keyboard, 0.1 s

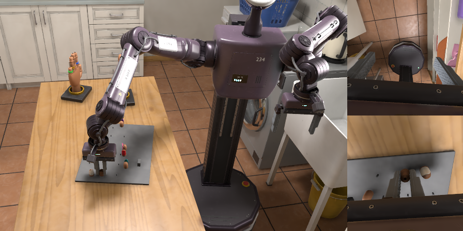R -213 920 890, 0 100 1, -100 0 1, 16. L 414 645 840, 0 100 0, -100 0 0, 110. Base. Camera 1829, 3 59 81, 100 -6 0

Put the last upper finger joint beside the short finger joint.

R> r6 x16
